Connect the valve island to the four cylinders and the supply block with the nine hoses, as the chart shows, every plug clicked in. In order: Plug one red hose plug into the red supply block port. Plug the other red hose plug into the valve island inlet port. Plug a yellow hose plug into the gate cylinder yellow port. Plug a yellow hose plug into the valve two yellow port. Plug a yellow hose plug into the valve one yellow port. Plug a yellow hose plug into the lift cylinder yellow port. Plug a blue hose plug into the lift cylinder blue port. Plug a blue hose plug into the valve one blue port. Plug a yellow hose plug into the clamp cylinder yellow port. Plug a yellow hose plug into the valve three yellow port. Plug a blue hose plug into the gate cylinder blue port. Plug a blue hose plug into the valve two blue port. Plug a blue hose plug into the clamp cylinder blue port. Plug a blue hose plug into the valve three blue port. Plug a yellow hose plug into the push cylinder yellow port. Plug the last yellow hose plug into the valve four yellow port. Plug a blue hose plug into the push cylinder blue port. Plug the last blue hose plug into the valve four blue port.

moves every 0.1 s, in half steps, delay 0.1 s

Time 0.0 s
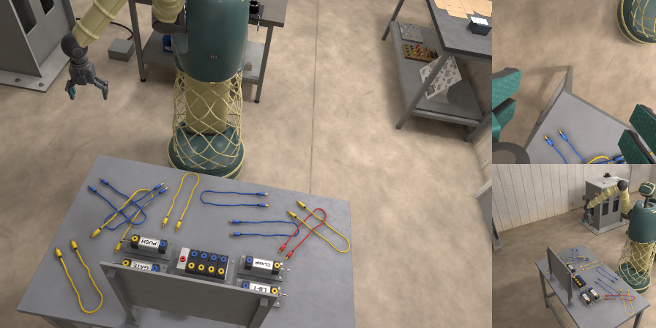C552 R369753521500600500599500511112e448622575

hold
B500500503
B500500513
B500500525
R505500498 B500500537
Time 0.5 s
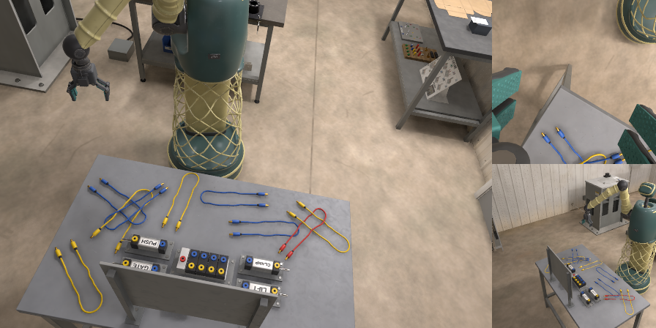C552 R372753518500600500599500514112e450622574

B500500548
R503498499 B500500558
R503498499 B500500565
B500500571
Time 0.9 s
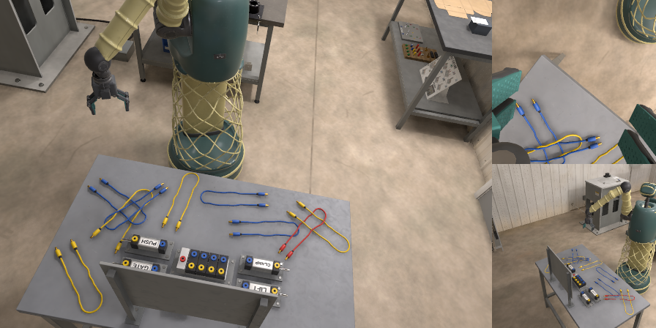C552 R401753501500600500595500532112e468622569

B500500574
B500500576
R502498501 B500500575
B500500572
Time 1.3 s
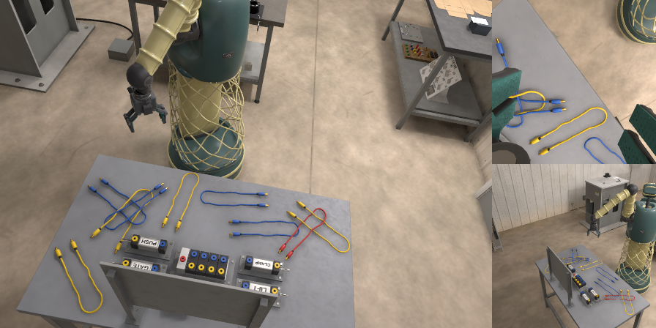C552 R436753488500600500587500550112e485622568

B500500566
R499500502 B500500559
B500500551
R497500501 B500500540
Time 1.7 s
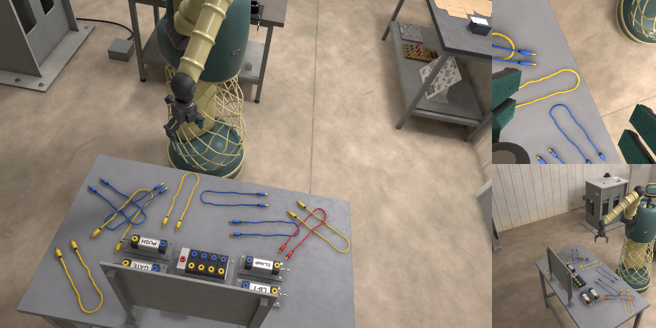C552 R475753482500600500574500567112e508622572

B500500528
B500500515
R496500500 B501500505
B506500500
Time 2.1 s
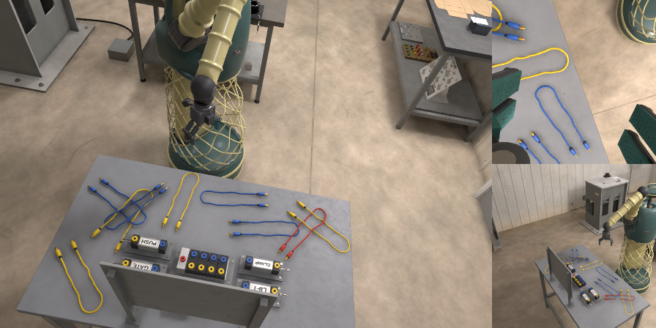C552 R484753481500600500570501571112e513622573

B514500499
B522500499
B529500500
B535500500
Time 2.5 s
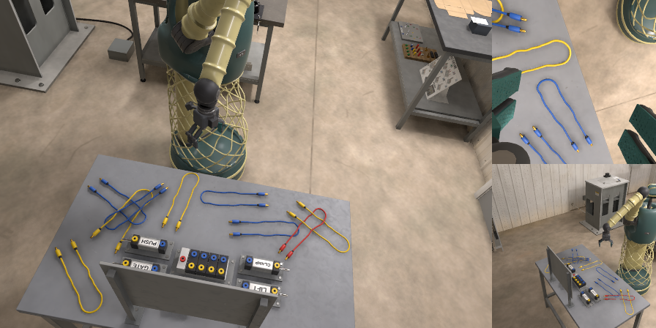C552 R491753475500600500570500571112e519622566

B542500500
B548500500
R503500499 B554500500
B559500501
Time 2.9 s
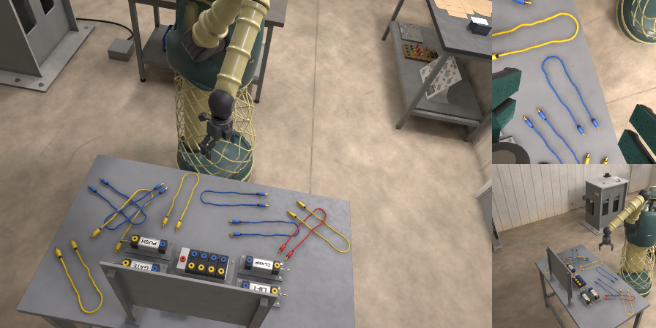C552 R503753463500600499570500571112e529622556

B563500501
B565500500
B567500500
B569500501
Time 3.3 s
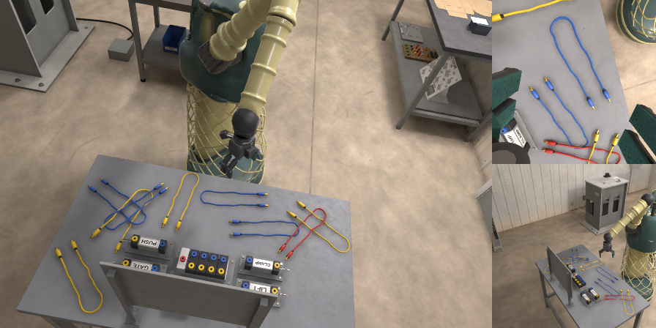C552 R523753443500600500570500571112e549622538

B570500501
B570500501
B568500501
B566500500
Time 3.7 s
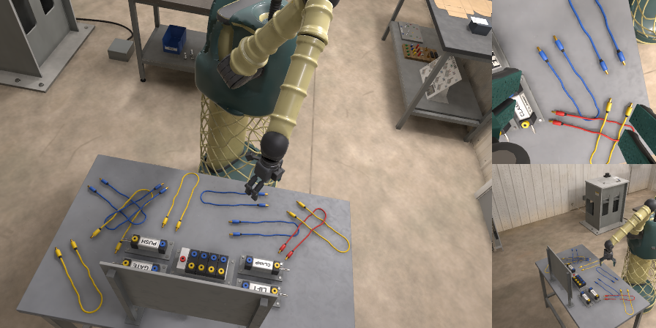C552 R548753419500600500570500571112e576622511

B563500500
B559500501
B554500501
B549500500
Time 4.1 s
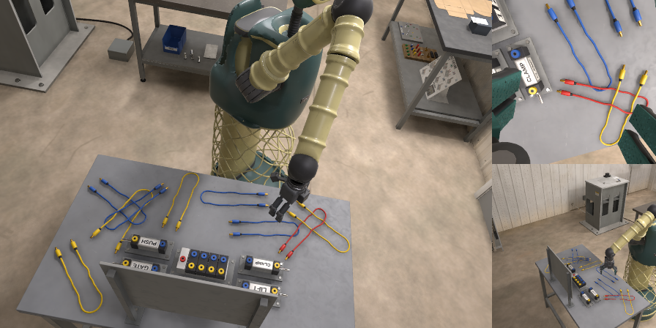C552 R565753403500600500570500571112e591622497

B543500500
B537500501
B530500501
B523500500
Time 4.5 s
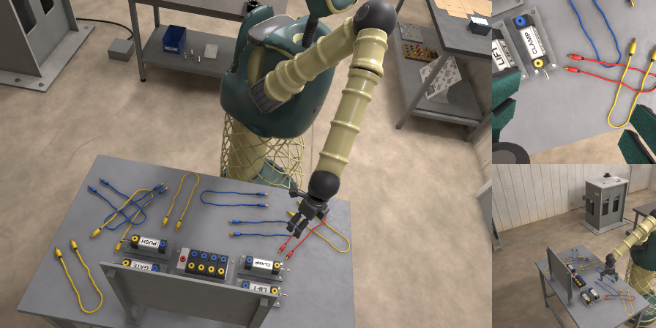C552 R579753389500600500570500572112e607622481

B515500500
B507500500
B502500496
B500500488
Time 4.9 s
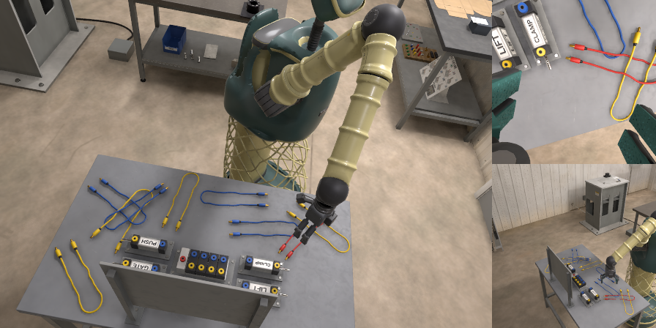C552 R581753387500600500570500571112e610622478

B499500478
R498502499 B499500467
R496500500 B500500457
B500500448
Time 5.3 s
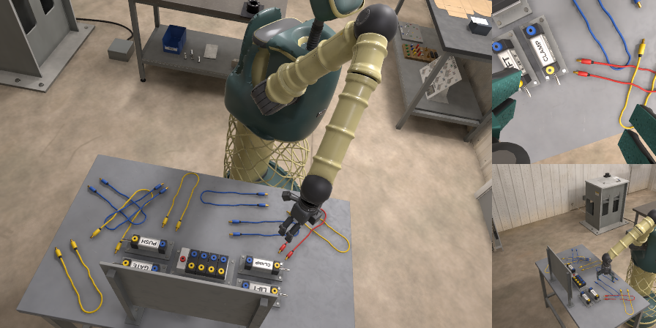C552 R567753387500600500575500566112e604622477

B500500440
R499500502 B500500434
B500500429
R499500502 B499500424
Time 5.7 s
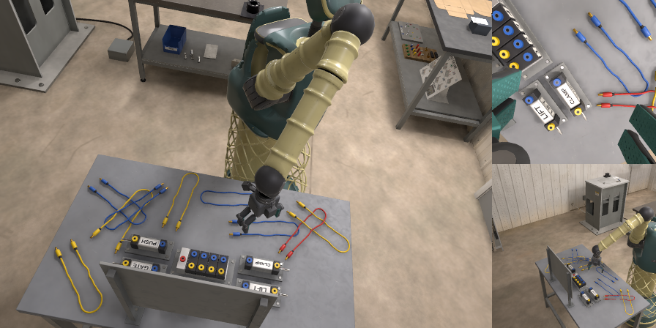C552 R528753394500600500588500548112e581622473

R499498502 B500500422
B500500421
B500500422
B500500424
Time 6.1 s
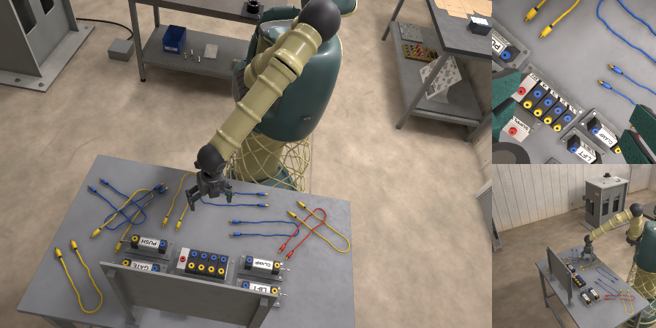C552 R487753412500600500597500526112e558622476

B500500428
B500500433
B500500440
B500500447
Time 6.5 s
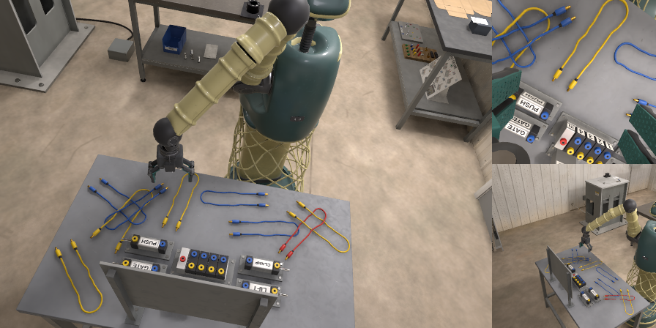C552 R456753434500600500600500505112e539622483

R503500499 B500500456
B500500466
B500500476
R504498497 B500500486
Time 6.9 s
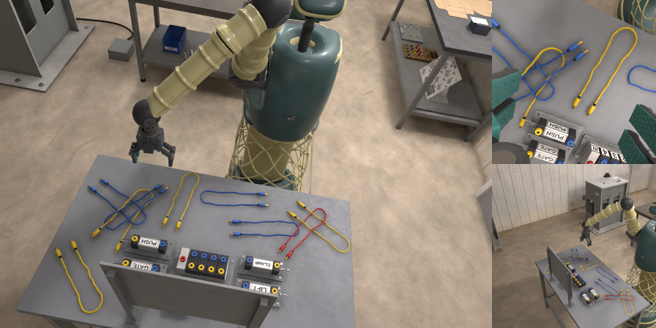C552 R442753448500600500600500494112e529622488

R504498496
hold
hold
hold
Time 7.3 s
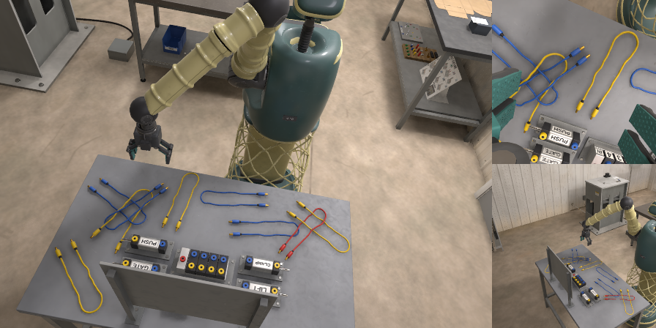C552 R442753449500600500600500494112e529622488

hold
R500504500
R502514501e500516500
R502526501e502530501
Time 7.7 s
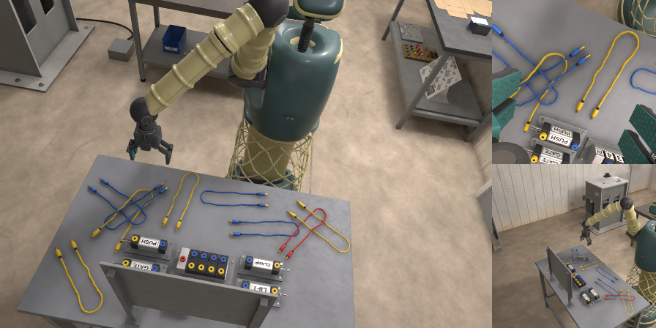C552 R441754449500600500600500494112e529622488

R500530500e502534501
R500520500e500524500
R502508501
hold
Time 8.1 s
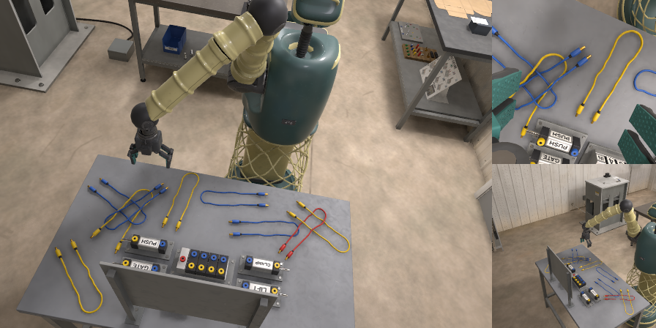C552 R442759449500600500600500494112e529628488

hold
hold
hold
R499500502e476486521
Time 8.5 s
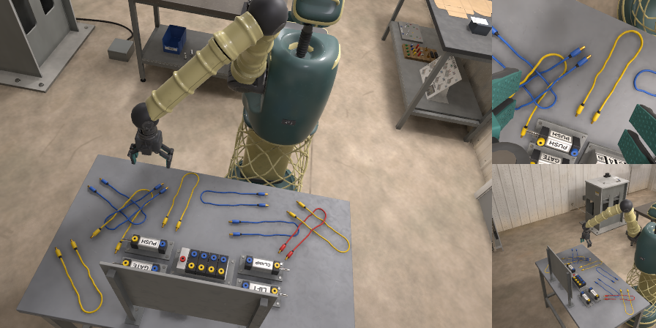C552 R442759449500600500600500494112e529628488

Re452472545
R499498502e441468555
R501498498e440472557
Re438476556
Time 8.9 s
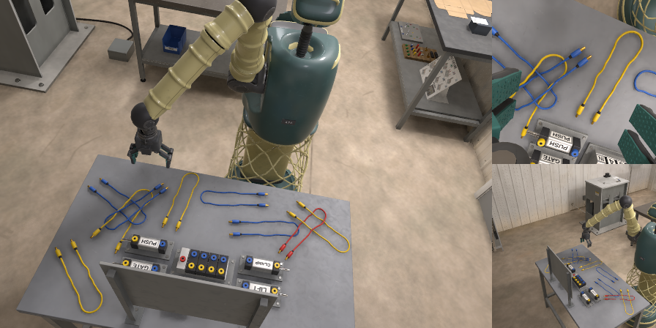C552 R441759449500600500600500494112e518622498

Re438480556
Re437482553
Re435486553
R502498501e435490553
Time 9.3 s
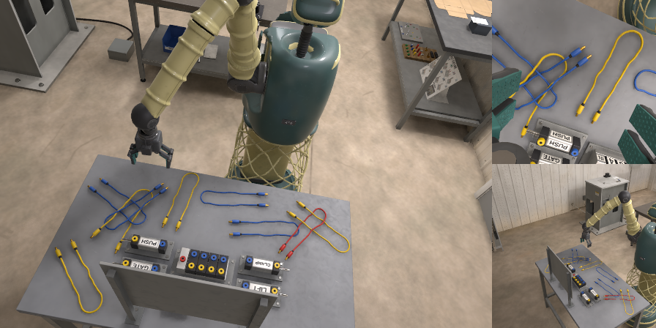C552 R441759449500600500600500494112e507619507

Re438494552
Re437498549
R509502496500496500460e445502537
R534510486507482499460e476506503
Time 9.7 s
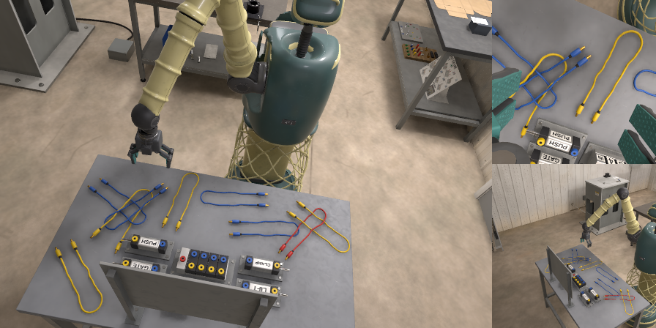C552 R442759449500600500600500495112e491618520

R563518473513466500460
R590528458519452503460
R607532451522442505469
R613534449523438507500
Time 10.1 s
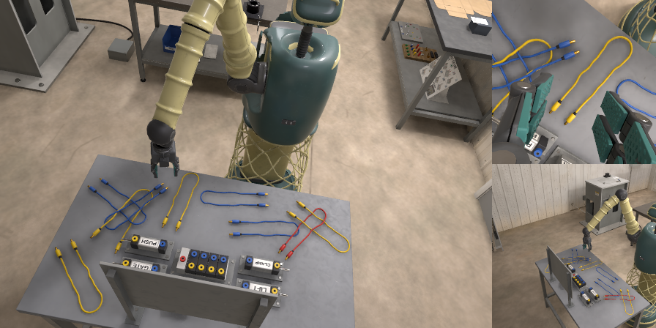C552 R457764442497599511597501523055e494620513

R614534448522438509500
R616536447521440513500
R618536448518440513500
R618534448515440514500
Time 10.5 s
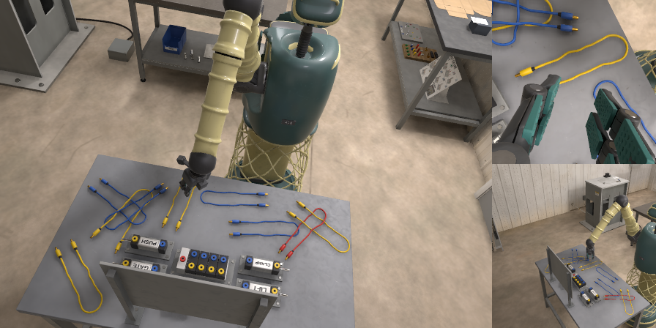C552 R485773429477595523572501569043e517626491

R617534449514440516500e603532447
R616536451512440520500e610536455
R616536451510442521500
R618536452505442521500e593538471
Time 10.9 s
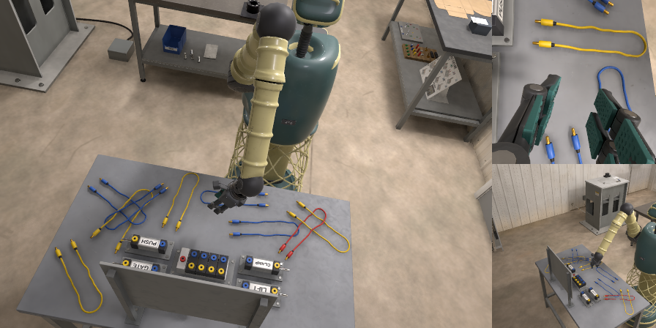C552 R511781417454587517534500594043e543635481

R617534454504440520500e549534469
R614536452501440521500e525536463
R614536452498440521500e519542458
R620536453495440522500e516546454
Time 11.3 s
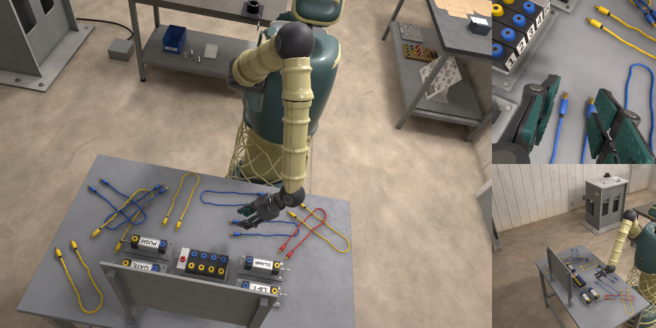C552 R537789407437577494489499599043e552643473

R622536454493438523500e514552451
R618536457489438521500e507558445
R611534457488440519500e498562443
R599530460487448516500e489564443
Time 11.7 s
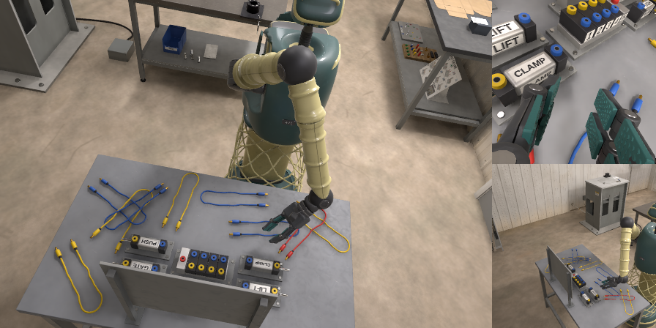C552 R563796397435565460446499584043e554656461

R582526467487456512500e482560446
R559518476489466508500e481548457
R537512485491478504500e480536468
R518506491495488502500e478526478
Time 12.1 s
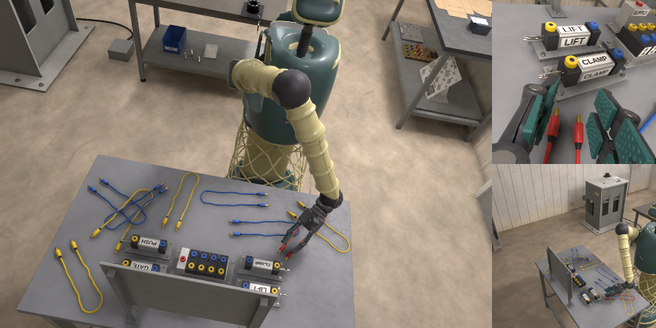C552 R577801392443557441428499569043e551665453

Re478514487
hold
hold
hold
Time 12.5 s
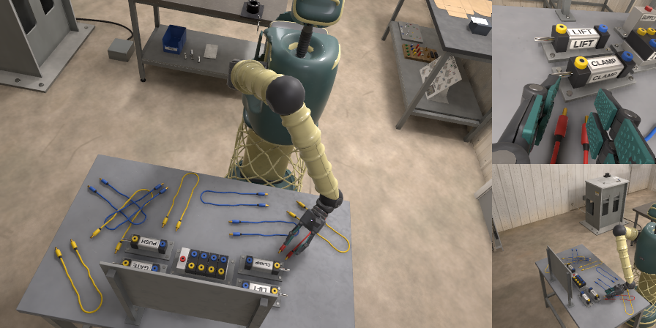C552 R578801391445556438425500566043e548669450

R501518498500500500486
R503538495e513532484
R502542496e512536481
R501536498e508530484
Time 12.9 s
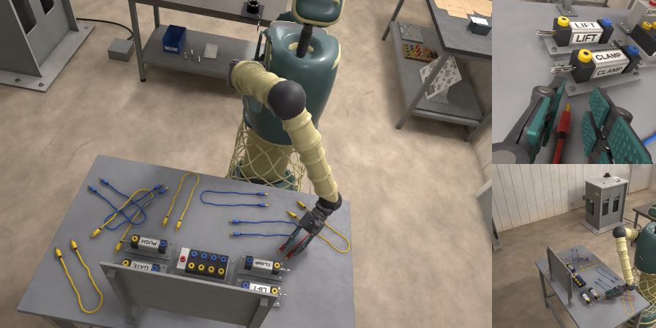C552 R579808391445556438425500566029e549674447

R499526502e499528484
R499520502e487528482
R500514500e479524483
R500508500e479522485
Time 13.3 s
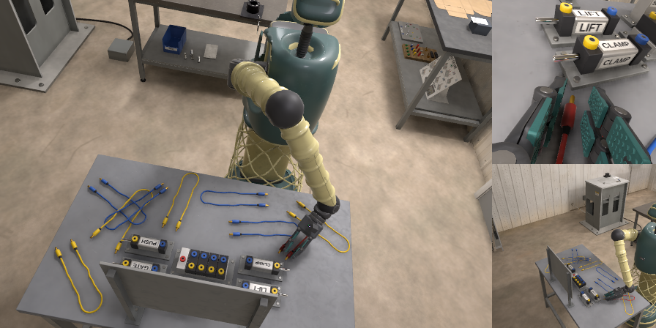C552 R579813391445556438425500566029e547679443

R500502500e487512491
Re497506496
hold
R500500500500500500479
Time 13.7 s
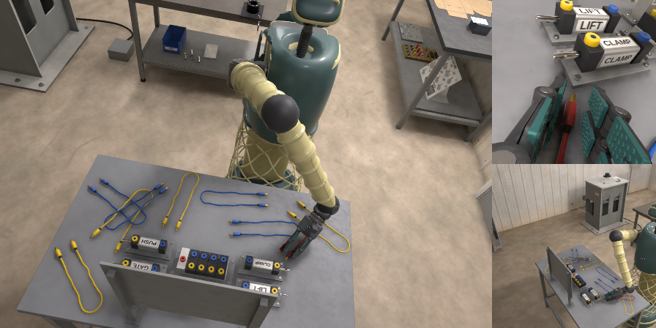C552 R579813391445556438425500566029e545680442

hold
hold
hold
hold
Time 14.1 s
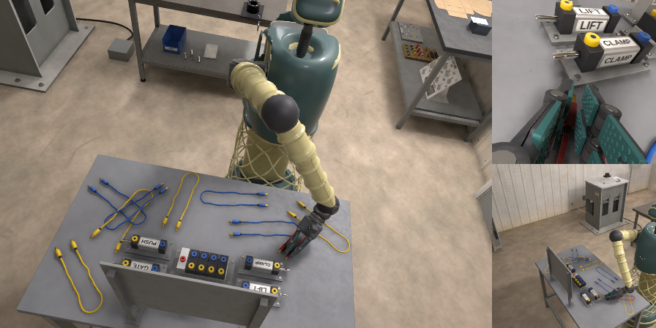C552 R579813391445556438425500566014e545680442

hold
R502472501
R503442504e486458520
R504414509e477442529
R506400514e476432539
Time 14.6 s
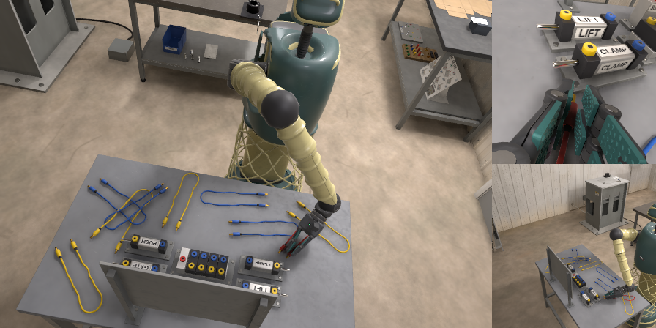C552 R579807391445556438425500566014e544676444

R511392519499500502500e477426545
R513390522e478428547
R515390523e478430552
R516390526e477434554
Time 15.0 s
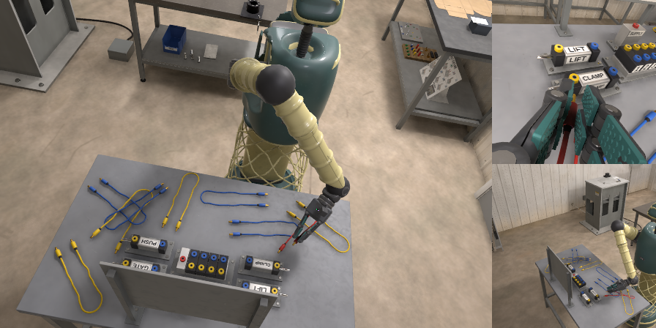C552 R582781396445556438425500566014e537656457

R516388526e475436554
R514388525e475438554
R513390522e475444554
R512390520e475448554
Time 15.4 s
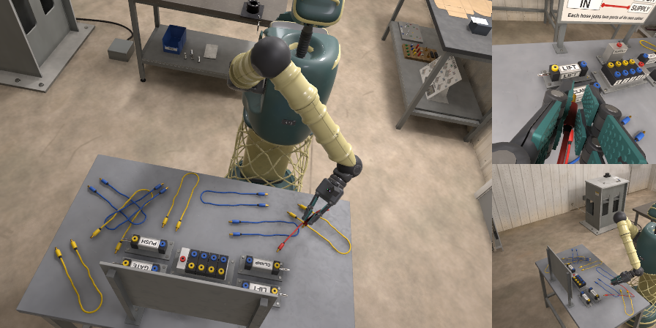C552 R585757401445556438425500566014e531643469

R510388516e473452554
R509386513e471456553
R506386510e472460551
R505388507e473464549
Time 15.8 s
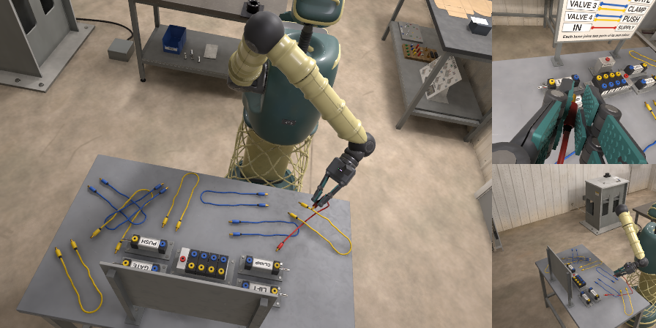C552 R587735405445556438425500566014e527635478

R505388507e476468548
R505386507e477470546
R504386509e479472546
R505390507e483476543
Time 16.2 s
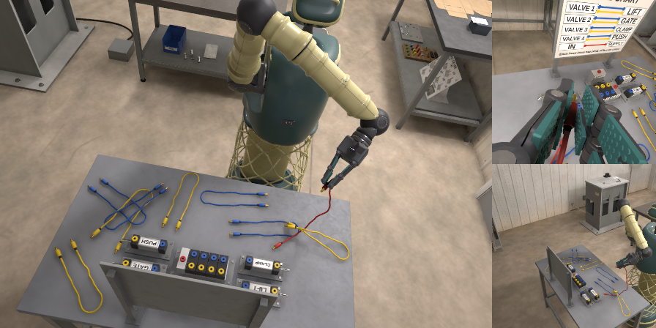C552 R588710406445556438425500566014e521628488

R504402506e488480537
R504416504e492484529
R503438504e495490520
R501458503
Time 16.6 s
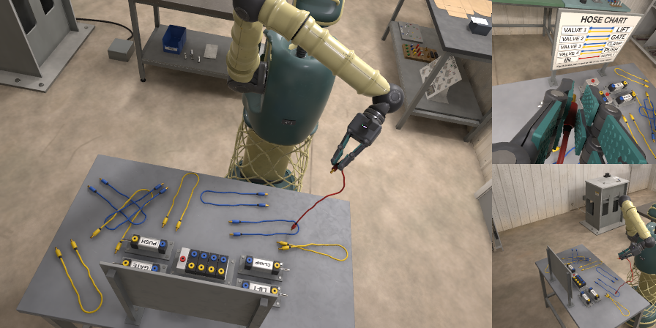C552 R589687408445556438425500567014e517623497

R500478500
R502492501
hold
hold
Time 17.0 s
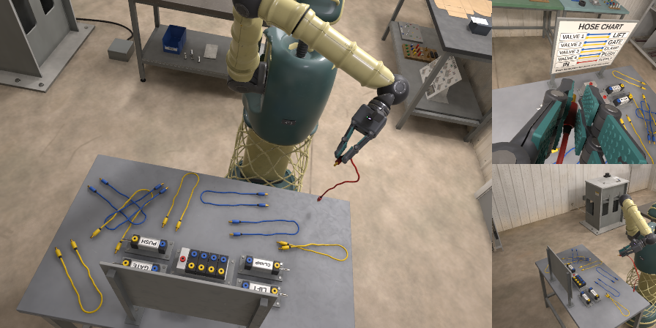C552 R589683408445556438425500567014e517622498

hold
hold
hold
hold
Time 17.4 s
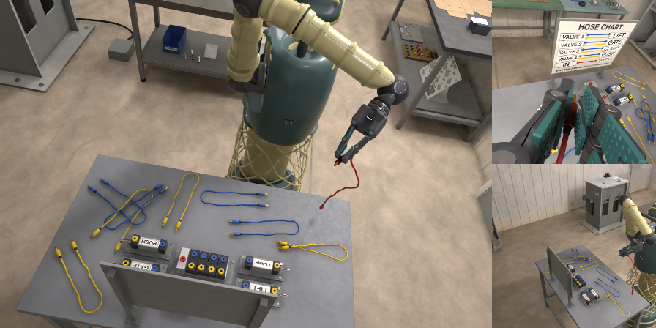C552 R589683408445556438425500567014e518622498

hold
hold
hold
hold
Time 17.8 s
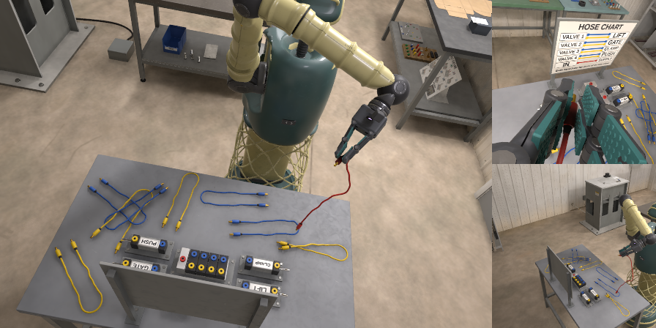C552 R589683408445556438425500567014e518622498

hold
hold
hold
hold
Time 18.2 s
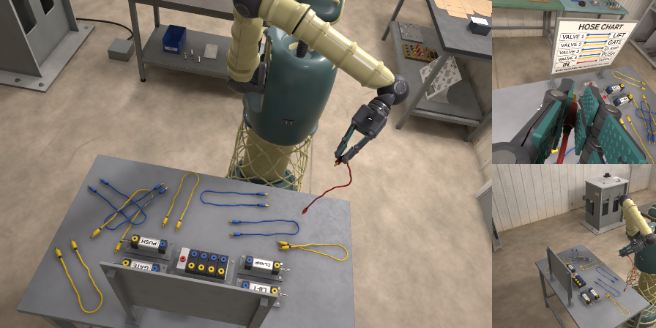C552 R589683408445556438425500567014e518622498

hold
hold
hold
hold
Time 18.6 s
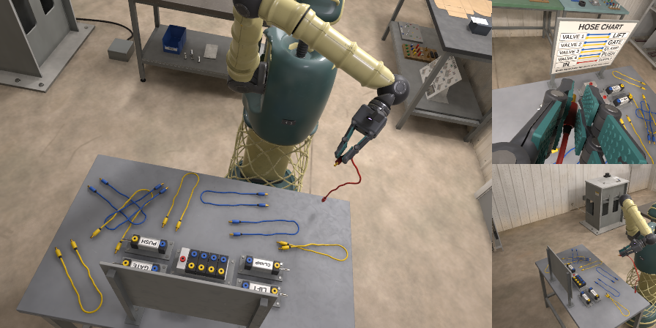C552 R589683408445556438425500567014e518622498

hold
hold
hold
hold
